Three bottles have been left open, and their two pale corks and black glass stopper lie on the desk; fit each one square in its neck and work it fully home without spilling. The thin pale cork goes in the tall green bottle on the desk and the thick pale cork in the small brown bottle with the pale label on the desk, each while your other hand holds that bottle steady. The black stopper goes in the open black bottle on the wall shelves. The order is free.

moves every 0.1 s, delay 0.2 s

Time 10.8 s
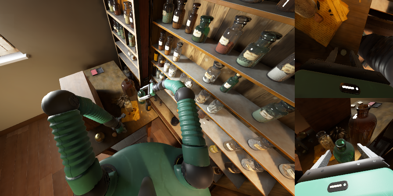C556 R486689385419559504504500600101e550603319 L454714312516598510554500416045e432571290

hold
hold
hold
hold
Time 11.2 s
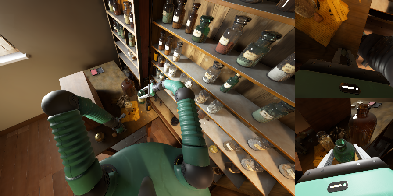C556 R486689385419559504504500600075e550603319 L454714312516598510554500416022e432571290

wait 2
L501492501
L503484505
L506473511
L509464517
L512457523
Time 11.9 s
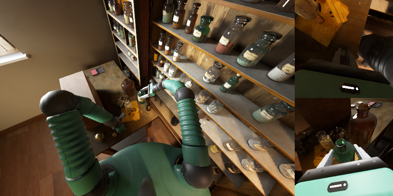C556 R486689385419559504504500600075e550603319 L454712313516598510554500416022e434569288

L515455529
L518456534
L519459537
L520463539
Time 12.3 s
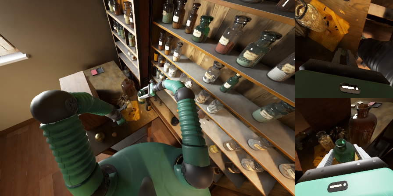C556 R486689386419559504504500600075e550603320 L458697321516598510554500416022e443558280

L520466541
L522468544
L522471545
L523475546
